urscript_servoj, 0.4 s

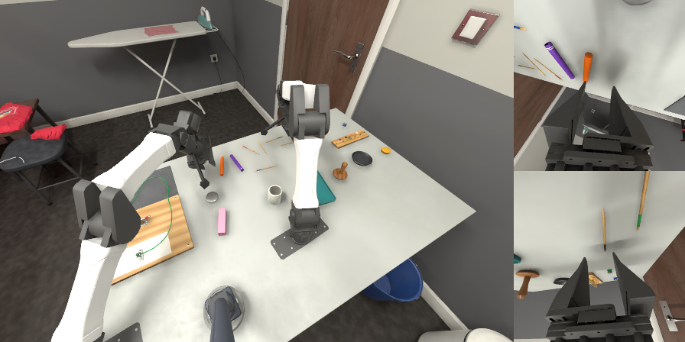R joints -27 32 79 59 118 69, 428 -536 50, -8 -48 -87, 99 -15 -1, 44. L joints 47 56 39 52 89 27, 445 -146 61, 36 -41 -84, 39 88 -26, 44. Camera -94 -40 642, 55 -33 -76, -52 -86 0
servoj([-0.4746, 0.5638, 1.3859, 1.0282, 2.0513, 1.2006]) # right
rq_move(105) # right
servoj([0.8188, 0.9838, 0.6828, 0.9028, 1.5514, 0.4732]) # left
rq_move(105) # left

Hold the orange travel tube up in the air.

servoj([-0.4527, 0.5998, 1.3959, 0.9721, 2.0777, 1.3011]) # right
servoj([0.8676, 1.0581, 0.6110, 0.8742, 1.5495, 0.4990]) # left
